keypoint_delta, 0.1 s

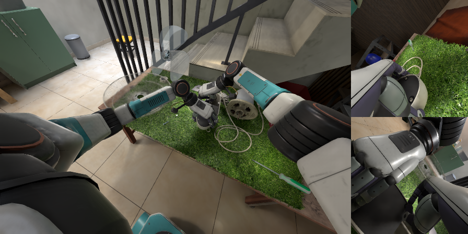R 157 445 465, 8 98 15, -98 5 19, 0, tips 18 40 104, 20 53 103, 7 34 78, -8 30 71, -17 31 63. L 144 476 356, 23 97 7, -85 17 49, 80, tips 14 -1 122, 21 -95 122, 3 -98 124, -13 -104 119, -28 -93 102. Camera 543, 0 77 64, 100 0 0

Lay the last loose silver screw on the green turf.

R500498500t500504498i501496497m500500500r500500498l501500501 L499501500514497493489502508t501479499i499505501m500507501r501509502l500499500
